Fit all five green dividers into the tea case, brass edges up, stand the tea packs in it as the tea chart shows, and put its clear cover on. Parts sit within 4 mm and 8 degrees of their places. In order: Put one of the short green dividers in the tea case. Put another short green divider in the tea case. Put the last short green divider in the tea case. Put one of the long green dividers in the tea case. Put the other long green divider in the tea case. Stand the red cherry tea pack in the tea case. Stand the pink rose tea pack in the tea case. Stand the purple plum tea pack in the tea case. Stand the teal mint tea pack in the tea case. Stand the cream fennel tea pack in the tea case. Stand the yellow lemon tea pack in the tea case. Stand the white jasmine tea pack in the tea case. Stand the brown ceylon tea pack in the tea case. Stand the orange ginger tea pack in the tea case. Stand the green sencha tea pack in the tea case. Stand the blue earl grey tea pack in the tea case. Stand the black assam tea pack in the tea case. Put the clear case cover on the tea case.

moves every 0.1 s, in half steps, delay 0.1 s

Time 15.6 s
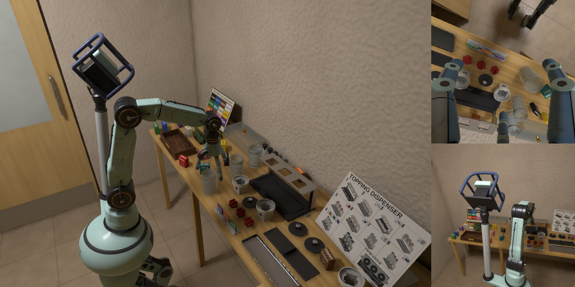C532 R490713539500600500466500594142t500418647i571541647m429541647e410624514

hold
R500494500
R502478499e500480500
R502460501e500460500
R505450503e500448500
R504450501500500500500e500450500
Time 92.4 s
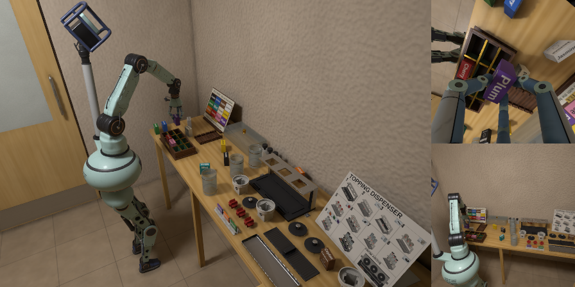C532 R423740731498600499590502544032t500472647i517512645m481512645e382624677

R510496371
R510500371
R511502370497498503500
R511510375
R509520385
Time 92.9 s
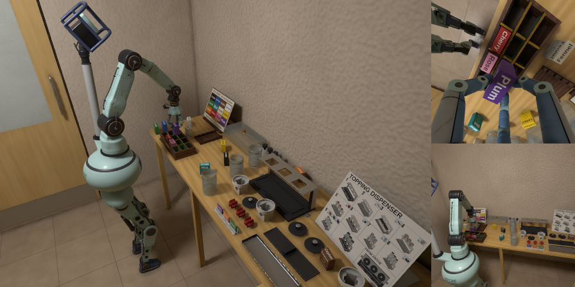C532 R425739692496600499589505545031t500472647i516513645m483513645e380613656

R507532415
R505538445
R503526474
R502508493498500501500
hold
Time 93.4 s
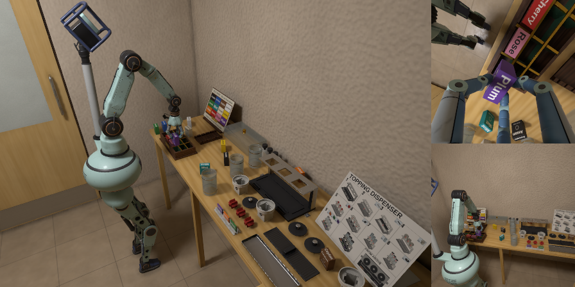C532 R426746676495600498589505545031t500472647i516513645m483513645e383614653

Ri496493497m503494498
hold
hold
hold
R498514501499498498500
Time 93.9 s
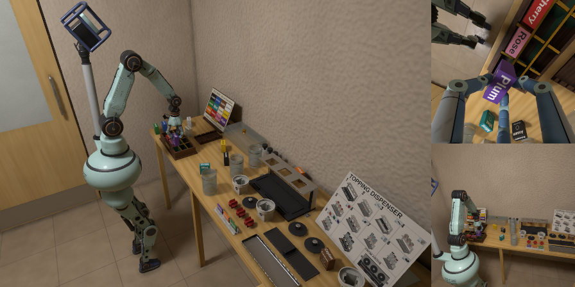C532 R426746676495600497589506545031t500472647i516513645m483512645e383614653

R498528501
R500538500499498498500
R500542500
R499546498
R500546500
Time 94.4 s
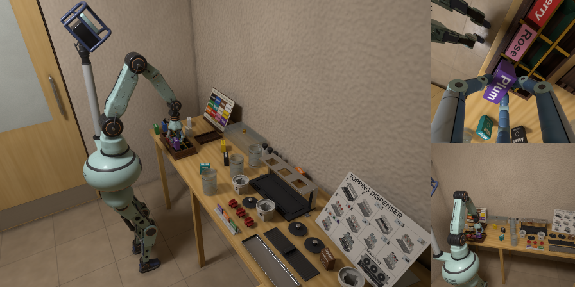C532 R426756675496600497589505546031t500472647i516513645m483512645e389619657

R500546500
R500542500i497492497
R498536499
R498526501
R500514500
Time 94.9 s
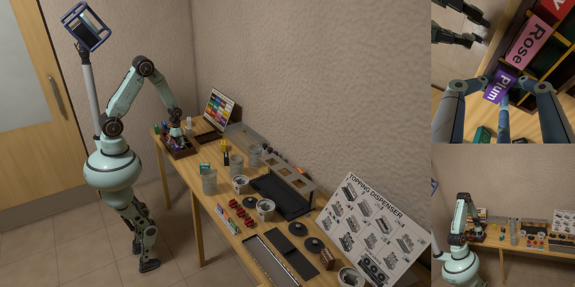C532 R426767675496600497589505546031t500472647i516512644m483512644e396625661

Ri496495498m504495498
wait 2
Rt500505498i498497499m502497499
R502504501t500499500i500499500m500499500
Rt500498500i502501500m498501500
R502500501t500496500i504502500m496502500
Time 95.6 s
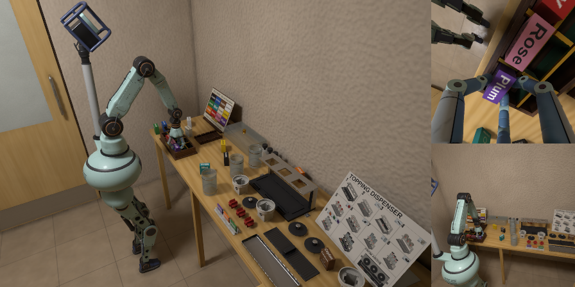C532 R426767676496600497589505546032t500470647i516513644m483513644e397625661

R500480500t500496500i505502500m495503500
R501454498500504500500
R509440489499528498500
R521440478499556496500t500501500i505502501m496501501
R541448460499570496500i506501502m495501502
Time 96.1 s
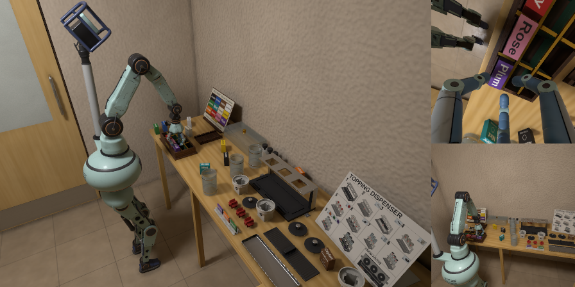C532 R428757674497600497595504532042t500466647i521515644m478515644e391620657

R555458443498576499500i506501502
R564470430498576499500m497500501
R568480423499574496500
R567492421499572496500
R566502417499572498500
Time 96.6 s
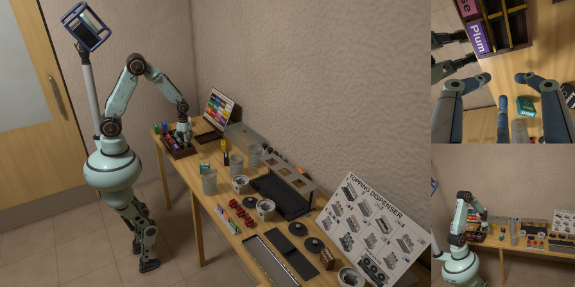C532 R445748654498600499590501457048t500467647i527516646m473516646e392617645

R568508415498570499500m499501500
R569510414497568497500
R568510415499568496500
R566512417499568496500
R563520420499570498500
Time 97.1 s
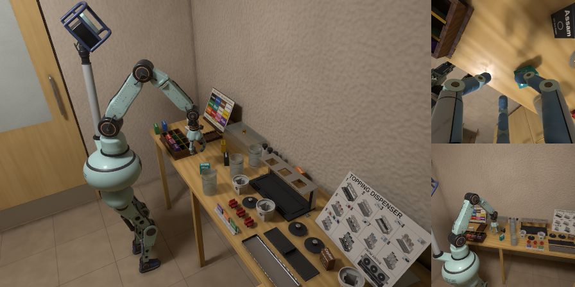C532 R463751631499600500545500411049t500467647i527516646m472517646e404625634

R557528430499570498500
R540536451499562498500
R524538473499548498500
R509526489498526499500
hold
